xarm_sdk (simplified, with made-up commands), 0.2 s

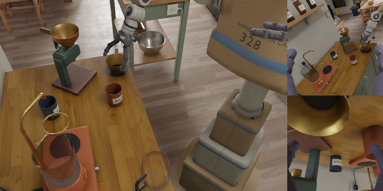R 198 -590 111, 54 -13 -83, 23 97 0, 120, tips 0 -68 146, 0 68 147. L 279 -14 562, 8 -99 -15, -93 -2 -37, 126, tips 0 75 146, 0 -74 147. Camera 845 75 897, -53 -40 -75, -61 79 0
right.set_servo_cartesian([198.5, -589.9, 110.8, 180.0, 33.8, 166.7])
right.set_gripper_position(806)
right.move_thumb(0.0, -68.4, 146.0)
right.move_index(0.0, 67.8, 146.6)
left.set_servo_cartesian([278.6, -13.5, 561.8, -111.4, -66.5, -155.6])
left.set_gripper_position(850)
left.move_thumb(0.0, 74.6, 146.0)
left.move_index(0.0, -74.1, 146.5)

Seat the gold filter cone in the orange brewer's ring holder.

right.set_servo_cartesian([172.2, -606.9, 97.0, 179.6, 34.0, 166.1])
right.move_thumb(0.0, -68.6, 146.0)
right.move_index(0.0, 68.1, 146.5)
left.set_servo_cartesian([277.9, -13.3, 562.0, -111.2, -66.5, -155.8])
